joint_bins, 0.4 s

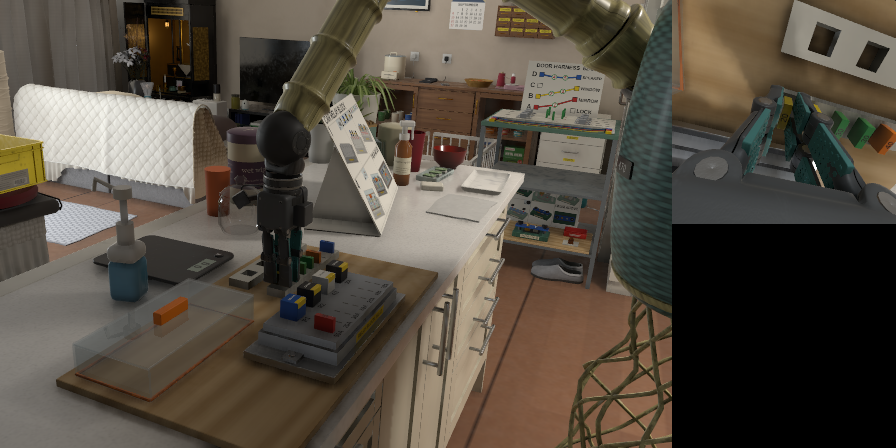R joints 124 0 30 96 -41 -39 71, 739 32 51, 0 0 -100, -33 -95 0, 14. Torso joints 681. Base. Camera 566 990 472, 8 -94 -32, -99 -10 4

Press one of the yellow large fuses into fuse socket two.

128 128 128 128 128 128 128 1 128 128 128 128
